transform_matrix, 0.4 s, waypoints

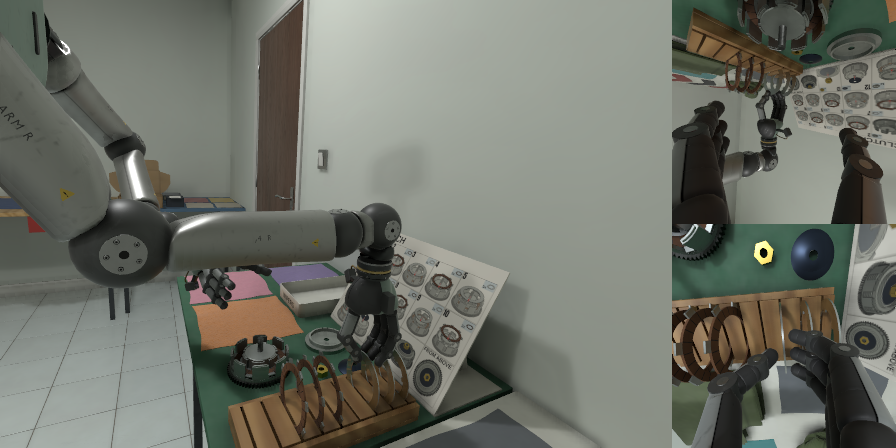R 620 -198 117, -1 0 -100, 100 1 -1, 13, tips 0 -16 145, 23 14 147, 0 15 147, -23 14 146. L 459 32 187, 64 -68 -37, 73 69 0, 126, tips 0 76 145, 23 -74 146, 0 -74 147, -23 -74 147. Base. Camera 296 -658 458, 46 86 -19, 89 -46 7
right matrix: -0.006 1.000 -0.008 0.620 1.000 0.007 0.004 -0.198 0.004 -0.008 -1.000 0.117; gripper: 0.013; thumb: 0.000 -0.016 0.145; index: 0.023 0.014 0.147; middle: 0.000 0.015 0.147; ring: -0.023 0.014 0.146
left matrix: -0.249 0.727 0.639 0.459 0.268 0.686 -0.676 0.032 -0.931 0.003 -0.365 0.187; gripper: 0.126; thumb: 0.000 0.076 0.145; index: 0.023 -0.074 0.146; middle: 0.000 -0.074 0.147; ring: -0.023 -0.074 0.147
base: 0.000 0.000 0.000

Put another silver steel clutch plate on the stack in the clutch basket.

right matrix: -0.006 1.000 -0.007 0.619 1.000 0.006 0.005 -0.198 0.005 -0.007 -1.000 0.111; gripper: 0.012; thumb: 0.000 -0.015 0.144
left matrix: -0.088 0.702 0.707 0.457 0.090 0.712 -0.696 0.035 -0.992 0.002 -0.126 0.190; thumb: 0.000 0.075 0.145
